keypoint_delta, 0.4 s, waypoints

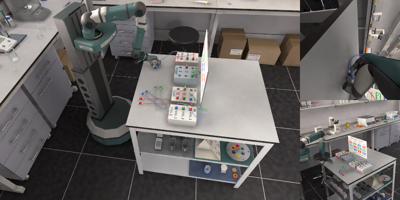R 22 1170 1359, 59 65 -47, 62 0 79, 2, tips 18 33 106, 18 57 108, 6 44 70. Base. Camera 1173, -4 76 65, 100 5 0

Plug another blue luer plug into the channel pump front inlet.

R502489499500502505495502497t502517492i504484491m500500497 B500500500
